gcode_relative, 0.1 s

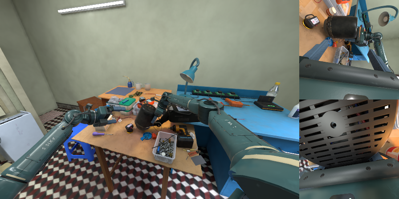R 644 -380 128, 28 32 -90, 73 -68 -1, 75. L 610 -121 259, 24 -90 -37, -42 -44 80, 110. Camera 108 -45 578, 79 -44 -42, -49 -87 0

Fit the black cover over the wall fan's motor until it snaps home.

T1 G91 G1 X-1.2 Y-1.2 Z3.5 A0.0 B0.0 C0.0 S64.8
T2 G91 G1 X0.0 Y-0.1 Z0.0
